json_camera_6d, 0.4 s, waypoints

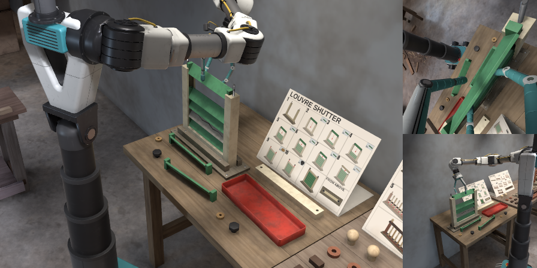R 17 -201 1856, -41 88 25, 71 13 69, 66, tips 0 -13 199, 44 27 200, -46 28 199. Base. Camera 1206, 0 -83 -56
{"arm": {"position": [0.017, -0.201, 1.856], "rotation": [-0.575, -0.459, 0.677, 0.708, 0.135, 0.693], "gripper": 0.066, "thumb": [0.000, -0.013, 0.199], "index": [0.044, 0.027, 0.200], "middle": [-0.046, 0.028, 0.199]}, "base": [0.000, 0.000, 0.000]}

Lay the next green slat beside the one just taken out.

{"arm": {"position": [0.018, -0.204, 1.854], "rotation": [-0.569, -0.465, 0.678, 0.708, 0.141, 0.692], "gripper": 0.062, "thumb": [0.000, -0.006, 0.199], "index": [0.044, 0.025, 0.200], "middle": [-0.046, 0.026, 0.199]}, "base": [0.000, 0.000, 0.000]}
